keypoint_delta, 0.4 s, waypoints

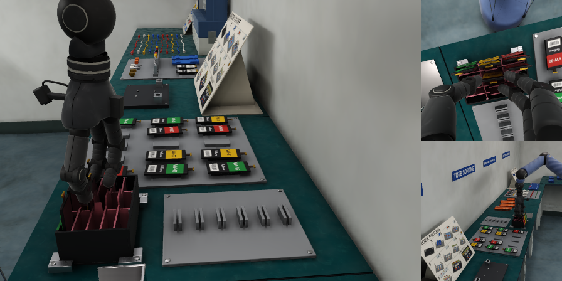R -191 325 593, -8 100 2, 19 0 98, 38, tips 0 -31 177, 15 34 178, -15 25 176. Camera 416, 0 39 92, 100 0 0

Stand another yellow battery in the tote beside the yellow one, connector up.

R500500500498500489502500512t500494500i500501500m500509502
